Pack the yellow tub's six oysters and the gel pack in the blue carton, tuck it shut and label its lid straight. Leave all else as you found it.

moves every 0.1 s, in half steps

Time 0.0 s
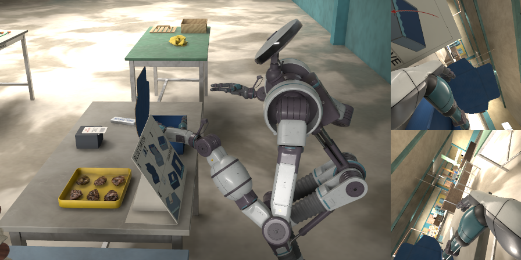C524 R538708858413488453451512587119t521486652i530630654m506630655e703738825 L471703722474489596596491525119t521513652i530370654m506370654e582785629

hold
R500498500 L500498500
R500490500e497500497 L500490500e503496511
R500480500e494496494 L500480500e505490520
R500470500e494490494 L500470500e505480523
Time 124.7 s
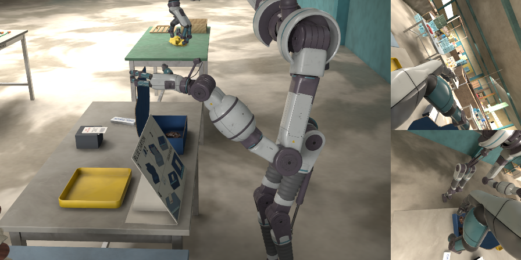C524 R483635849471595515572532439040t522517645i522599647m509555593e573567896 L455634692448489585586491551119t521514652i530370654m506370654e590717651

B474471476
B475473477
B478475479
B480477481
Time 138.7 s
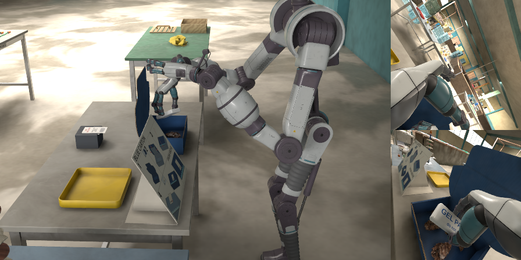C524 R468709772506597478420491441053t522521653i533594655m509595654e570696862 L467634733459489590591491541119t521514652i530370654m506370654e597717678

R465554458508472517500
R481548477512468521500
R490538487512466521500
R497534494514466520500
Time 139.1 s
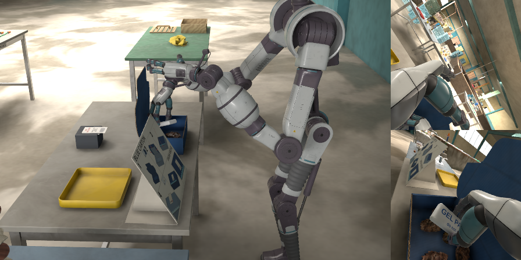C524 R461720764497599485436487424053t522521653i533594655m509595654e565695858 L467634733459489590591491541119t521514652i530370654m506370654e597717678

R500530497512466519500
R501528499512466519500
R503530500512468519500
R504530501514468517500
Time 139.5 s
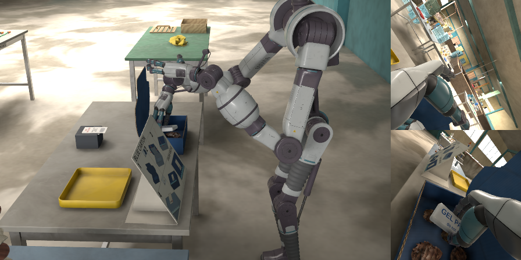C524 R460726764488599492455487412053t522521653i533594655m509595654e563693860 L467634733459489590591491541119t521514652i530370654m506370654e597717678

R503528500514468517500
R503528500514466517500
R503528500512468519500
R503526500511472514500
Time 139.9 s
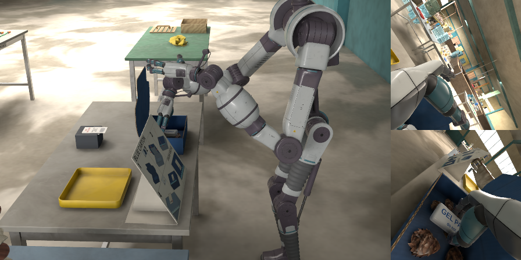C524 R460732764475597497480492402053t522521653i533594655m509595654e562691862 L467634733459489590591491541119t521514652i530370654m506370654e597717678

R503520500508478511500
R501512499506486506500
R500506500503492503500
R500504500501496501500
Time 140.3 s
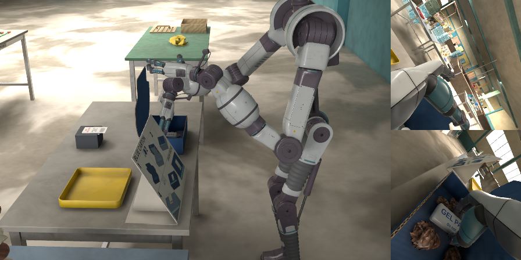C524 R460735764470595498492496400053t522521653i533594655m509595654e561690862 L467634733459489590591491540119t521514652i530370654m506370654e597717678

R501504501501498501500
hold
hold
R500502500500500500500
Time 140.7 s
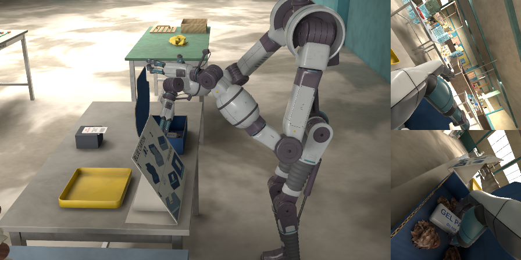C524 R461736764469595499493496400053t522521653i533594655m509595654e561690863 L468634733459489590591491540119t521514652i530370654m506370654e597717677

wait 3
Li501500500
Li502500500m502500500
Li503500500m503500500
Li503499500
hold
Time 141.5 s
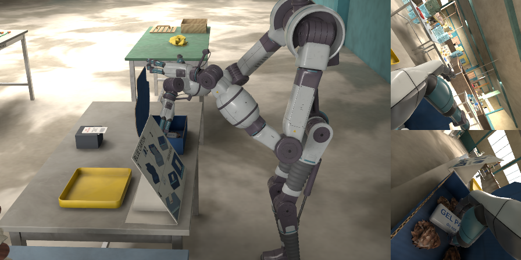C524 R461736764469595499493496400053t522521653i533594655m509595654e561690863 L467634733459489590591491540119t521514652i532371654m508370654e597717677

Li501500500
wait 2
Rt500506500i500497500m500497500 L497502500496502504500t500497501i500505501m500503500
Rt500499500i500499500m500499500 L493506498491506508500t500494501i500509501m500507500
R497500500i500501500m500501500 L486512494484510512500t500490501i500511501m500510500
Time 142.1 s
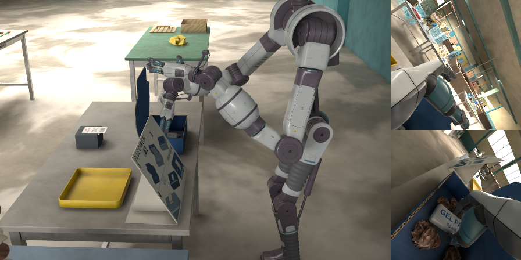C524 R461736764469595499493496400055t522519653i534594655m509595654e561690863 L467635733461491592592496538112t522509653i534378655m509375654e597716674

L482514493478512518500t500489501i500511500m500511500
R497496500t500499500i500501500m500501500 L482514493474514522500t500489500i500510500m500511500
R500490500i500502500m500501500 L485514493471516522500t500490500i500510500m500511500
R500474500t500495500i500505500m500505500 L487510493471516522500t500489500i500510500m500511500
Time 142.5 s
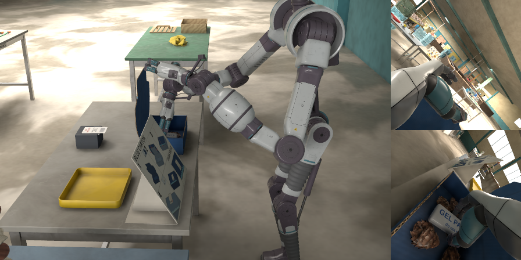C524 R460735764469595499493496400058t522518653i534596655m509596654e561690863 L464638732470502595595514530088t522497653i534389655m509387654e593707653

R500458500499500501500i500506500m500505500 L492506494471516522500t500489500i500510500m500511500
R500430503499498504500t500497500 L493506496470516521500t500497500i500500499m500501500
R501408507499496504500 L494504497470516521500t500487499i500505499m500506499
R498394524501492504500 L494500497468516522500t500501500i500502500m500502500
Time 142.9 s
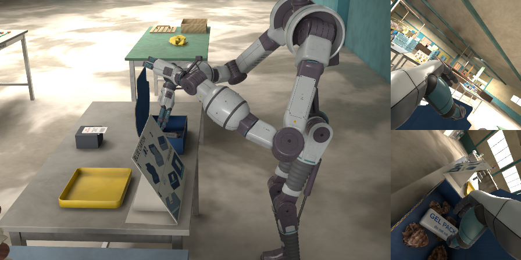C524 R460722764467594498494496400067t522514653i534601655m509601654e559686866 L463640731479518596593533515072t522488653i534396654m509394654e587692632

R492396544506486506500 L497500497468514522500t500498500m500504500
R487408568510478507500 L497498497469514519500t500493500i500505500m500504500
R484420585514470509500e481444546 L499498501469516519500t500499500i501500500m500501500e471460475
R487430596517466506500 L499496501469516519500i500499500
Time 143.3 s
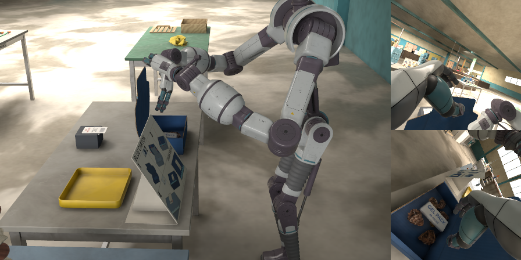C524 R458703776461592498509502400067t522514653i534602655m509601654e555675874 L462640731484536592588548496060t522481653i534401654m509400654e581680622

R490432599517466503500 L499498501470516521500
R501426593516470496500 L499498501470516521500
R510420588514472492500 L499500501469518519500
R510414585511474492500 L499500501469518519500
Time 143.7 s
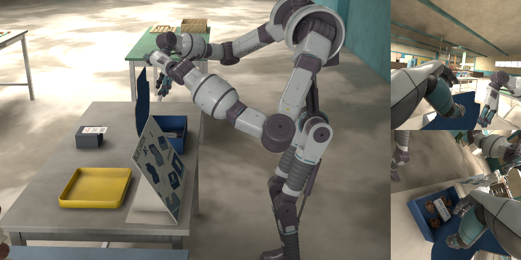C524 R458688795462592499530512405067t522514653i534602655m509601654e552663883 L462641731488553584579557475065t521485653i534399655m509399654e575675621

R498414588509476497500 L499500501469518519500
R480422589506478503500 L497504503469518519500
R462434584506478506500 L499502504469518519500
R437466564501474501500 L499500504470518518500
